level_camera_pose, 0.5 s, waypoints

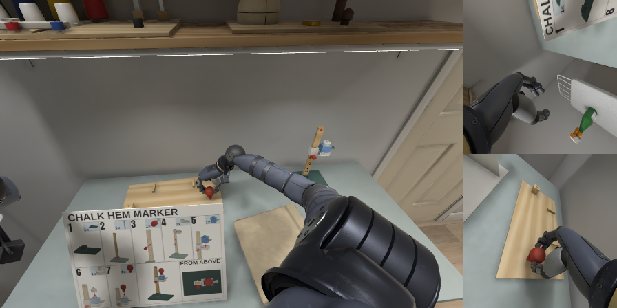R -92 636 545, 0 100 0, -99 0 17, 32, tips 15 23 124, 24 70 125, 6 70 125, -10 40 59, -21 39 54. L -516 327 221, -92 37 -16, -2 -43 -90, 38, tips 15 -20 125, 24 -73 125, 6 -73 125, -10 -40 66, -22 -39 59. Base. Head -49 39. Camera 1455, 0 63 78, 100 0 0
R477659386500600500401500517032t500500500i500500500m500500500r500500500l500500500 L371582305408537484498457410038t500500500i500500500m500500500r500500500l500500500 B500500500 E500500

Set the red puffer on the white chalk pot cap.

R496645386496600501402496521017t502523494i499487497m500488496r500501497l500501498 L371582305408537484498457410039r500499499 E501500
